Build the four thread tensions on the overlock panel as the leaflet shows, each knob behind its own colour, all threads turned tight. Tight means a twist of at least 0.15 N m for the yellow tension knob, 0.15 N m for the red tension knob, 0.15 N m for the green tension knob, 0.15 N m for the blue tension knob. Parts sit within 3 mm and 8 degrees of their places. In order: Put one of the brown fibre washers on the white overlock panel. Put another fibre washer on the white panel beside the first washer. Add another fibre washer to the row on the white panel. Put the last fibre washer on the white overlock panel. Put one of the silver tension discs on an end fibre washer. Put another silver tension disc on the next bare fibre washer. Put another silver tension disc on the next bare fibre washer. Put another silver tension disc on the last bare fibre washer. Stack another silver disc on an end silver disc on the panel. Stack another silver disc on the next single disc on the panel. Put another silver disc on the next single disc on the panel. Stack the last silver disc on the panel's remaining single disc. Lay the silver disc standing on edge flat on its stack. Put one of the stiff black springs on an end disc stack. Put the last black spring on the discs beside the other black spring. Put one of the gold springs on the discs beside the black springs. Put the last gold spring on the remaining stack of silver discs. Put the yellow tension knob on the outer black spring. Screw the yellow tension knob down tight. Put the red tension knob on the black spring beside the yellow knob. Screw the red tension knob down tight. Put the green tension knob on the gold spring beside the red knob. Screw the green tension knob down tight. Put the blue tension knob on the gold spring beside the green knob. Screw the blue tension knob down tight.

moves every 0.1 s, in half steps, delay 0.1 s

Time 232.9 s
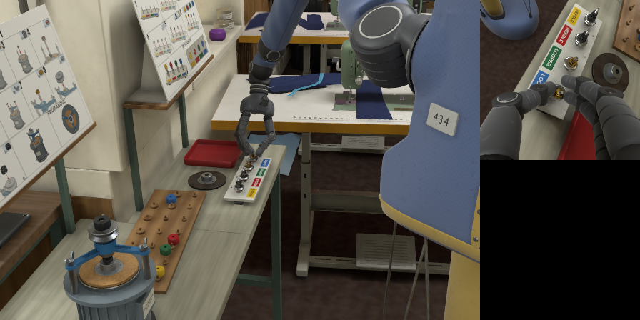C526 R500720713488583445404476485013t500480677i515513677m485519679e550555690

Ri500507501
hold
hold
hold
R500486497e487504498
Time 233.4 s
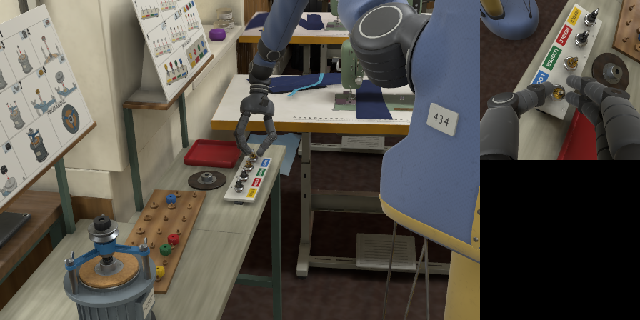C526 R500720713488583445404476485019t500478676i515519678m485520678e550554690

R500476497e489498497
R501466496e499490496
R499460493t500495500i500505500m500505500
R492462477504498499500t500493500i500507500m500507500
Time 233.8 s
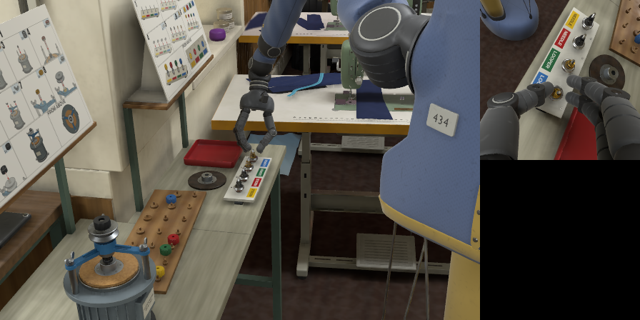C526 R500716713488583445404476485019t500478676i515520678m485520678e549551689

R484472455510498499500
R471486425514496497500i500504500e476456478
R463494402520496497500e464454474
R460498393523494497500
